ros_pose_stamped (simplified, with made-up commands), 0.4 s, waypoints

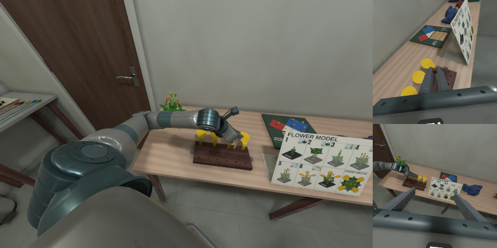R 352 -359 1479, 63 46 -62, 60 -80 2, 128. L 598 106 1042, 66 -38 -65, -50 -87 0, 13. Base. Head 39 44. Camera 117 51 1515, 55 46 -70, 63 -77 0
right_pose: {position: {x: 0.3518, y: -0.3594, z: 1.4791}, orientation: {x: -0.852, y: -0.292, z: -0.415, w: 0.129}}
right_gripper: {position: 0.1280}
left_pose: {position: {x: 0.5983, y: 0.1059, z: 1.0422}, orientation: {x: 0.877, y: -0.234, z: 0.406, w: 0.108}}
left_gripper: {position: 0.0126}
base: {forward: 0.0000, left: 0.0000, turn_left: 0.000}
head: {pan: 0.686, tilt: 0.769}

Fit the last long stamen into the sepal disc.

right_pose: {position: {x: 0.3519, y: -0.3593, z: 1.4792}, orientation: {x: -0.852, y: -0.292, z: -0.415, w: 0.128}}
left_pose: {position: {x: 0.6014, y: 0.2781, z: 1.0845}, orientation: {x: 0.903, y: -0.094, z: 0.417, w: 0.045}}
left_gripper: {position: 0.0000}
